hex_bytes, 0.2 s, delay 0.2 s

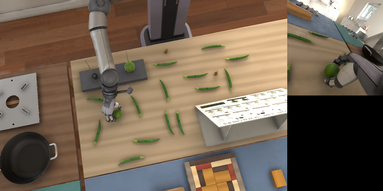R -161 1078 256, 25 96 -14, -47 0 -88, 37, tips 13 12 104, 20 61 105, 5 62 105, -8 34 50. Base. Camera 1109, -3 95 31, 100 3 0

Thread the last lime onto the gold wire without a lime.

76A7625FD8288147ACBA8800800800800800800800800800800800800800800800
